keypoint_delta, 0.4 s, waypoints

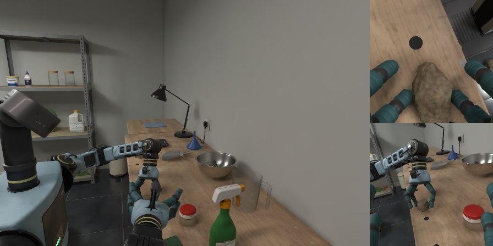R -75 328 529, -4 7 100, 99 15 2, 112, tips 19 -66 131, 19 66 131, -19 66 131, -19 -66 131. L -148 516 803, -5 89 -45, -100 0 10, 68, tips 19 42 131, 19 -42 131, -19 -28 131, -19 29 131. Camera 545, 1 23 97, 100 -2 0

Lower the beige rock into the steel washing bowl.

R500500500 L500488501495499500504499499i500500500m500517496r500483496
